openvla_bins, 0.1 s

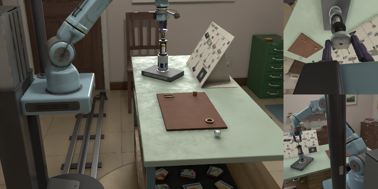R 106 -343 1705, 1 92 39, 41 -36 84, 47. Base. Camera 612, -1 -92 -39

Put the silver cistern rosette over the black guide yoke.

128 132 130 128 128 128 139 128 128 128
